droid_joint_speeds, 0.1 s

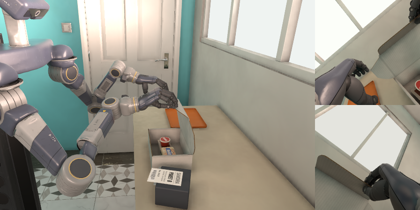R joints 15 56 -80 102 -37 -68 77, 580 44 268, 87 14 -47, 46 7 88, 0, tips 15 42 124, 21 55 126, 5 56 125, -13 56 122, -29 51 109. L joints 64 44 -56 125 27 -78 22, 510 275 223, 47 2 -88, -88 -3 -47, 69, tips 15 -5 125, 21 -88 126, 4 -89 125, -12 -89 122, -28 -91 109. Torso joints 549. Base. Camera 561 -825 599, -5 93 -36, 100 6 2

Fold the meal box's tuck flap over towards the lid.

[0.15, -0.36, -0.44, -0.37, -1.46, 0.13, 0.96, 1.00, 0.000, 0.000, 0.000, 0.000, 0.000, 0.000, 0.000, 0.000, 0.000, 0.000, 0.000, 0.000, 0.000, 0.000, 0.000, 0.02, -0.01, 0.00, 0.03, 0.01, -0.01, 0.00, 0.28, 0.000, 0.000, 0.000, 0.000, 0.000, 0.000, 0.000, 0.000, 0.000, 0.000, 0.000, 0.000, 0.000, 0.000, 0.000, 0.000, 0.000, 0.000, 0.00]
